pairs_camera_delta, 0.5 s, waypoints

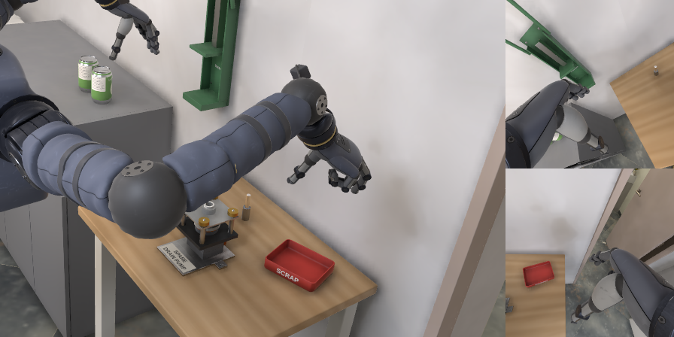R 129 23 1129, -24 65 72, 97 9 24, 96, tips 15 -12 123, 24 105 124, 6 106 125, -10 40 66, -21 39 60. L -288 -284 1532, -12 86 50, -76 24 -61, 96, tips 15 12 123, 21 -106 124, 4 -106 125, -13 -107 122, -28 -104 102. Camera 958, 12 -86 -50

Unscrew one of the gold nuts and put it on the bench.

R: position x=-41 y=+63 z=+98 rotation rx=+2.5 ry=-5.0 rz=+5.5 thumb thumb_x=+0 thumb_y=+0 thumb_z=+0 index index_x=+0 index_y=+0 index_z=+0 middle middle_x=+0 middle_y=+0 middle_z=+0 ring ring_x=+0 ring_y=+0 ring_z=+0 little little_x=+0 little_y=+0 little_z=+0 | L: position x=+0 y=+0 z=+1 rotation rx=+0.0 ry=-0.1 rz=+0.0
